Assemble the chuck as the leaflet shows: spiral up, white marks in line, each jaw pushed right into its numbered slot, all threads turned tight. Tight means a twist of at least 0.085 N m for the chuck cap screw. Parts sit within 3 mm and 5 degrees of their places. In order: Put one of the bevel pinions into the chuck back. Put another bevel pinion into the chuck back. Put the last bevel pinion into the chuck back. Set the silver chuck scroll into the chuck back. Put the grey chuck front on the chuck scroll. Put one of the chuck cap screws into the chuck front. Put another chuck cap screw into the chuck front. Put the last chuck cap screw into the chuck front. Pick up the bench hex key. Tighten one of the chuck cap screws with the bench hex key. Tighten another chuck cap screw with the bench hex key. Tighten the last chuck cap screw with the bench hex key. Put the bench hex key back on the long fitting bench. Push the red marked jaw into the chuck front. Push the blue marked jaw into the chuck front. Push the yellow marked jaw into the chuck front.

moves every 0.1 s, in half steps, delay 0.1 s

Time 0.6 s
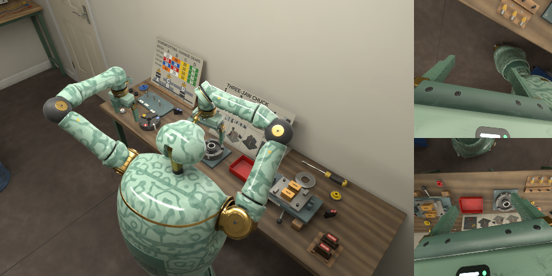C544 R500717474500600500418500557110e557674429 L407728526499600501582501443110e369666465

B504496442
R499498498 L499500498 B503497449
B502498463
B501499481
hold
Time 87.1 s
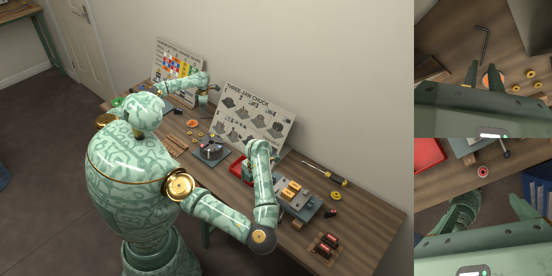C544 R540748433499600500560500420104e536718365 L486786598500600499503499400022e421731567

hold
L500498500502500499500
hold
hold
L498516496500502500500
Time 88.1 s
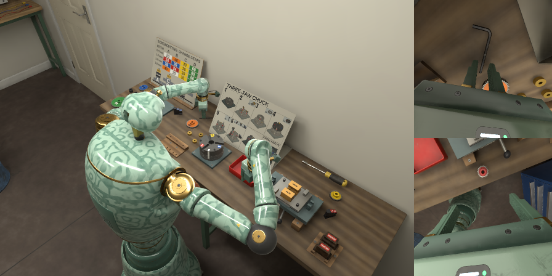C544 R540748433499600500560500420104e536718365 L485796598500600500502500400022e420736566

L500520500
L500508500
hold
hold
L500504500500500500478
hold
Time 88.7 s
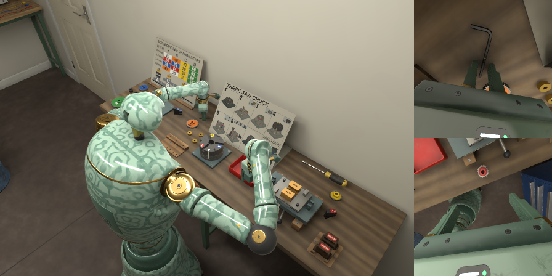C544 R540748433499600500560500420104e536718365 L485799597500600500502500400021e421738566

hold
hold
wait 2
R490498519495476496460 L498474501
R480496538492450490460 L498438501
R473492554491430487460 L498404496
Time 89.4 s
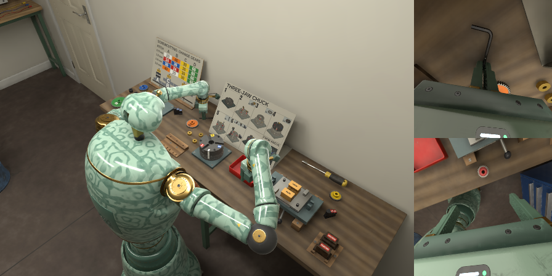C544 R539748436502600497570497428078e539716370 L485795597500600500502500400005e420735567

R468492563490416482462 L498390483499502498500
R467492568494412481500 L498402451499516485500
R466492571497412481500 L497424415496530472500
R464490575500410479500 L493444392494536464500e415500524
R462490576503410480500 L494458378490538462500
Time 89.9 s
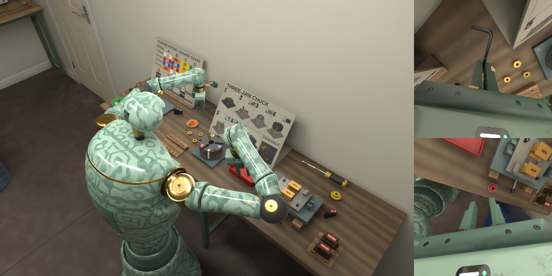C544 R530746454522598499598478500027e548707392 L485771585515599499487501401005e405729573

R463490578508412482500 L494466373487538464500
R461492579511412483500 L495468370484540463500
R459492579515410485500e504494528 L495466370482540464500
R457490579518410488500e503506521 L492464370481540465500
R454488578520410491500e504518511 L490464371479540466500
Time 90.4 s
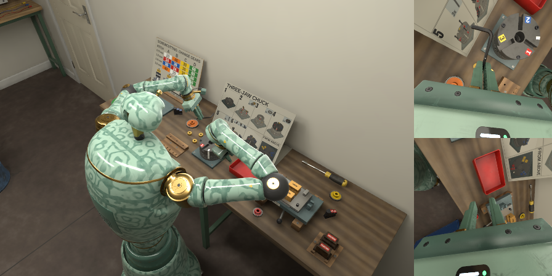C544 R519743476527592530560460569027e550704404 L484762551543587477453500412005e392736574

R452488579521410493500e506524511 L490466378476538470500
R449488578523410496500 L493480404480530477500
R446488576524412503500 L495494437486520483500
R446486573524412507500 L498500467
R447486570524412507500 L498500488496502497500
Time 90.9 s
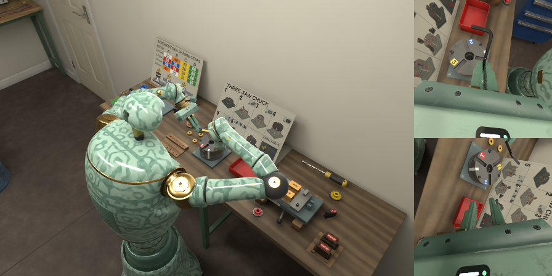C544 R506741497492582556489443581027e552713410 L482757526552571452432501427005e390744572

R449490565522412511500
R452496558519418514500
R461508549513448511500
R467520539
R479516520503498501500
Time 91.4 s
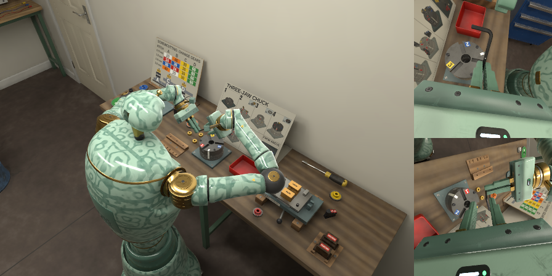C544 R493741513449571548449430550027e551721425 L482757525552570451431500427005e390744572

R494504506
hold
hold
hold
hold
R492516514499498498500
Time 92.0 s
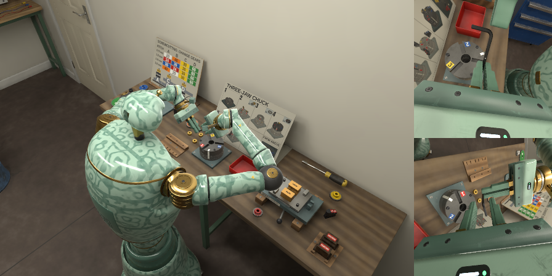C544 R491743515449571549449429550027e551722425 L482757525552570451431500427005e390744572

R483534528
R478538530
R477534524 L500498500
R484520513
R494506506
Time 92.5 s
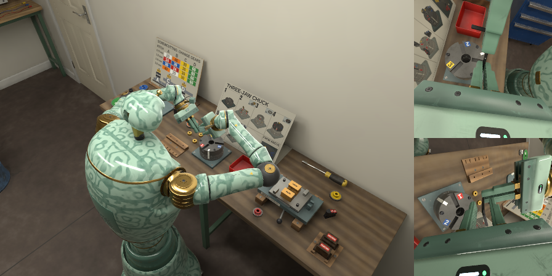C544 R487751522449572548448430550027e550726433 L482757525552570451431500427005e390744572

hold
R499500498
R499500498500500500474
hold
hold
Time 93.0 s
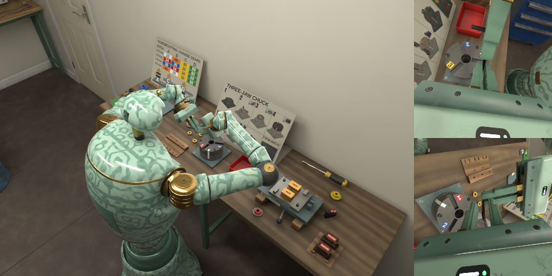C544 R486752522449571548448430550005e550726433 L482757525552570451431500427005e390744572

hold
hold
hold
L500500500501500502517
hold
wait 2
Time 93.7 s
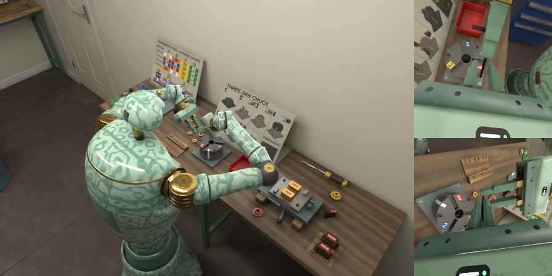C544 R486752522449571548448430550005e550726433 L483757525552571451431500427022e390744572

L489490506
L476472518
R510506492488500486500 L455460534
R529518482466498464500 L433458548
R543526474451498447500 L419466556
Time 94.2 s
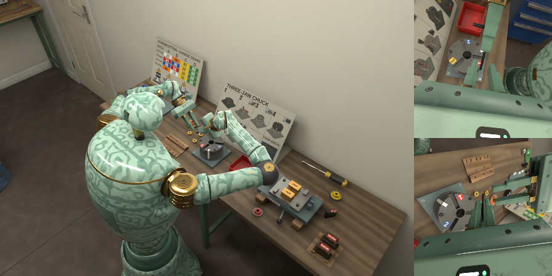C544 R487752521452575546446434552005e549724434 L477752529552571452431500427022e385741573

R551528468444498440500 L411476558
R551520468449500444500 L407482556
R541512475459500454500 L409484555
R525506484475500471500 L421488548
R512502493488500486500 L440490535
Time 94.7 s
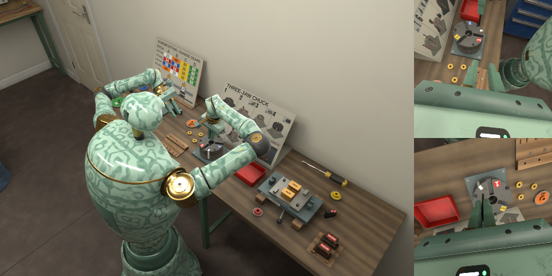C544 R500758514497600502427496568005e539699451 L451745546552570452432501427022e354731567

L464494522
L484498509
hold
R499498498
hold
R502504499 L500498500
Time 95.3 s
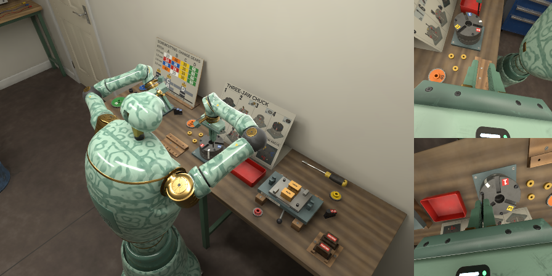C544 R501758513500600499427501569005e538698451 L445744550552571451431500427022e349729565

R506512499
R506516499
R504514498
R502510499
R501508502
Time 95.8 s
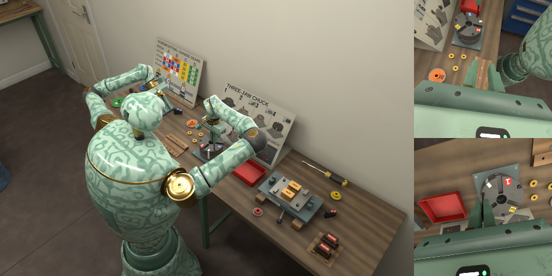C544 R502762513500600499427501569005e539700451 L445744550551571451431500427022e350729565

R501506502
R500508500
R499508498
hold
R499502498500526500500
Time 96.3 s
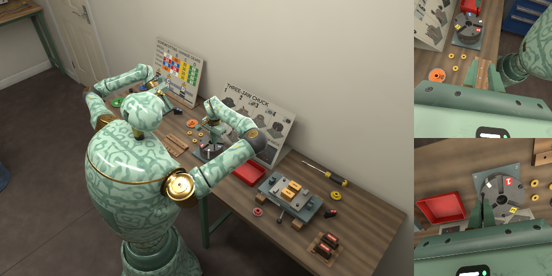C544 R502763514500600499427500569005e539701451 L445743550552571451431500427022e350729565

R499502498500572500500
R499500498500604500500
R499500498498614501500
R499500498498616501500
R499500498500614500500
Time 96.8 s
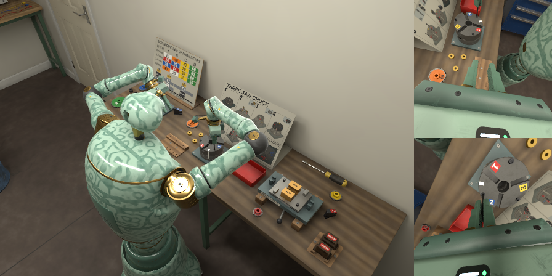C544 R502763514500600500498500600005e540703451 L445744551551571451431500427022e350729565

R499500498500588500500
R499500498498544501500
hold
R499500498
hold
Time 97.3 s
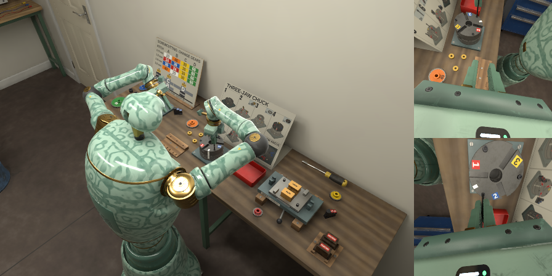C544 R502763514500600500547500588005e540706451 L445744550551571451431500427022e350729565

R499500498500524500500
R499500498500568500500
R499500498500598500500
R500502500498608501500
R500502500498610501500e504528503
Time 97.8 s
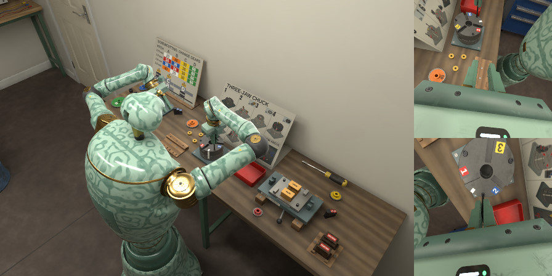C544 R502763514500600500591500542005e541709452 L445743550551571451431500427022e350729565

R499502498499608498500
R499502498499608498500
R500502500500610500500
R500502500498584501500
R500502500500540500500
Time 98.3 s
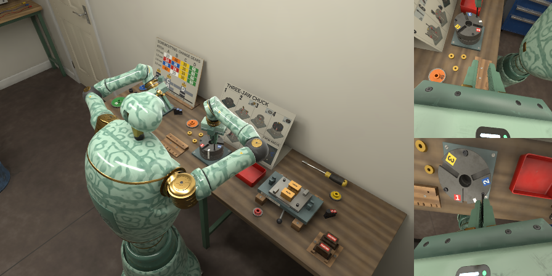C544 R502764513500600500589500454005e541714452 L445743550552571451431500427022e350729565

R499502498500510500500
hold
hold
R499502498500544500500
R499502498500590500500
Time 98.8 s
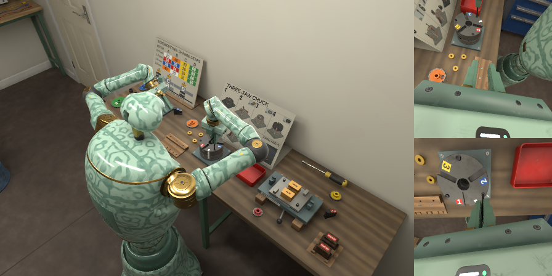C544 R502764513500600500575500434005e541715452 L445744550551571451431500427022e350729565

R499502498500606500500e498534505
R500502500498608501500
R500502500499608503500
R500502500500610500500
R500502500500608500500
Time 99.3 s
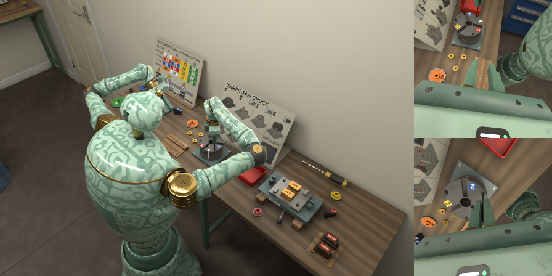C544 R502764513500600499483499401005e541723453 L445743550552571451431500427022e349729565

R500502500500608500500
R500502500500608500500
R498502501500602500500e497518504
R499502503503564501500
hold
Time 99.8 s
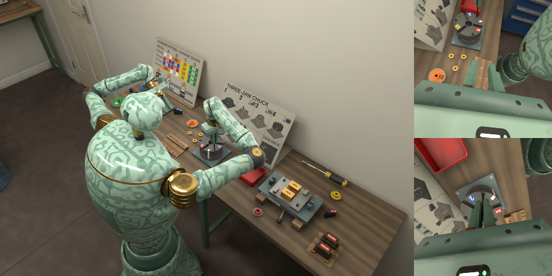C544 R502764513500600499414499449005e540728454 L445744550551571451431500427022e350729565

hold
hold
R500494500
R499488498500492500500
R499486498500450500500
R499490498500406500500
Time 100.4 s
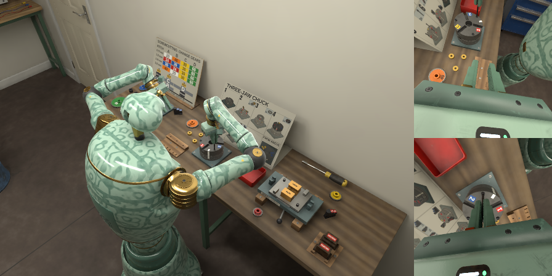C544 R502763513500600499413499450005e540727454 L445744550551571451431500427022e350729565

R499494498500388500500
R500496500500384500500
R500496500500384500500
R500496500501384502500
R500498500501384502500
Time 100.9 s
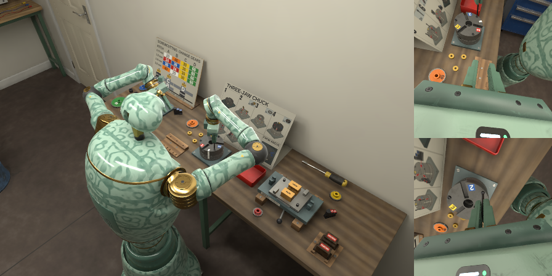C544 R502761513500600499507499400005e541716453 L445744550551571451431500427022e350729565

R499498498500384500500
R499496498500384500500
R500496500501384502500e500482496
R500496500501384502500
R500498500501384502500
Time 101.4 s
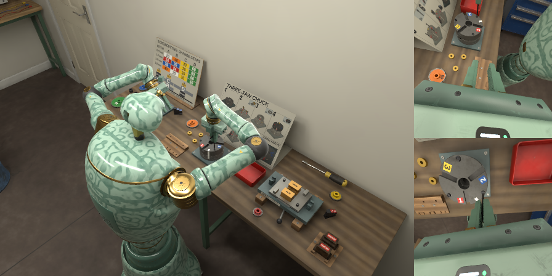C544 R502761513500600499592500461005e541710452 L445743550552571451431500427022e350729565

R499498498501384502500
R499496498500384500500
R500496500502384499500
R500496500503384501500
R499498498501384502500
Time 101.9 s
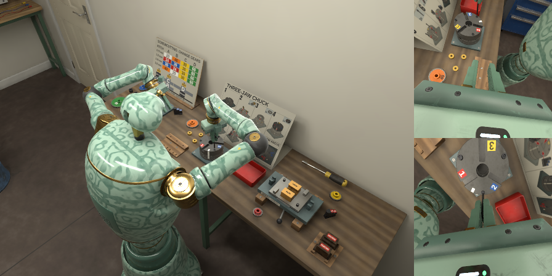C544 R502760514500600500576500565005e540703451 L445744550551571451431500427022e350729565

R499496498501384502500
R499498498500384500500
R499496498500384500500
R499496498500384500500
R500496500501384502500
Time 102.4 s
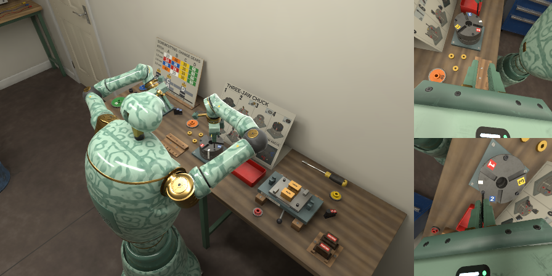C544 R502759513500600500476500597005e538699451 L445744550551571451431500427022e350729565

R499498498501384502500
R499498498500392500500
R499498498500432500500
R500498500500476500500
hold
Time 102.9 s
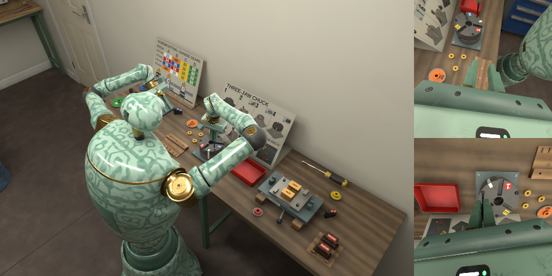C544 R502759513500600499412500547005e538696451 L445744550551571451431500427022e350729565

hold
R499510498
R499520498
R500518500
R500512500
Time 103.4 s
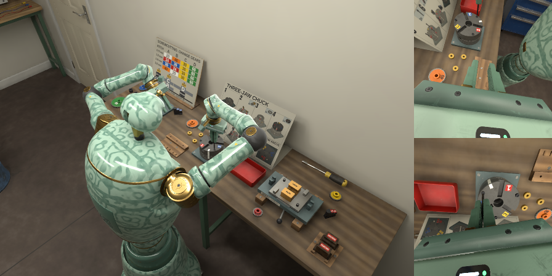C544 R502762513500600499411500546005e538698451 L445744550551571451431500427022e350729565

R500510500
R499510498
hold
R499504498500508500500
R499504498500548500500e506516499
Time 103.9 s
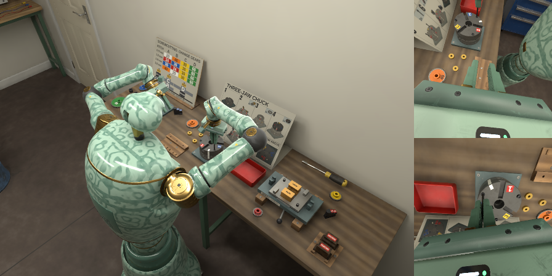C544 R502764514500600500411500546005e538699451 L445743550552571452431500427022e350729565

R499502498500592500500
R499502498498612501500
R500502500498618501500
R499502498500618500500
R499502498500618500500
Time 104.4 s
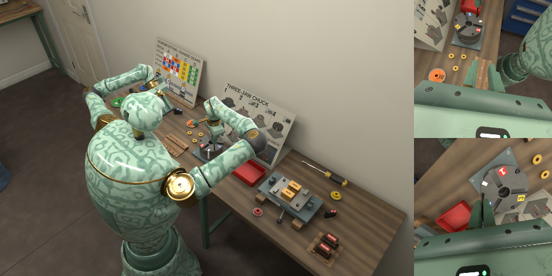C544 R502764514500600499471501596005e539702451 L445744550551571451431500427022e350729565

R499502498500618500500
R500502500498618501500
R500502500498618501500
R499502498500618500500e505530502
R499504498500618500500
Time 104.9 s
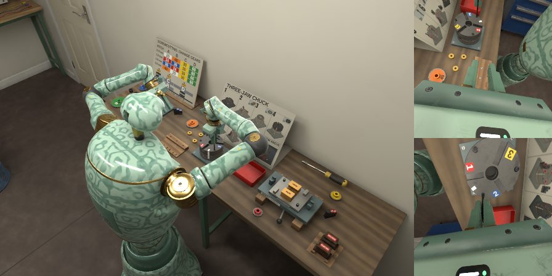C544 R502764514500600499572501569005e540706452 L445743550551571451431500427022e350729565

R499504498500618500500
R499504498498618501500
R499504498498618501500
R499502498498618501500
R499502498500618500500
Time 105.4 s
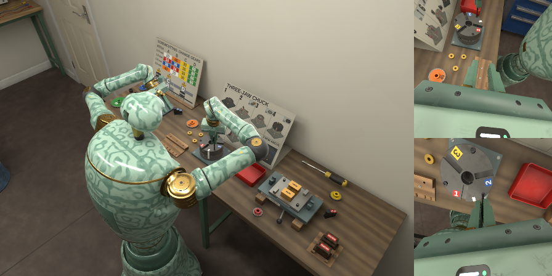C544 R502764513500600500590500456005e541714452 L445744550551571451431500427022e349729565

R499502498500618500500
R499502498498618501500
R499502498498618501500e498536505
R499502498501616502500
R499502498501618502500
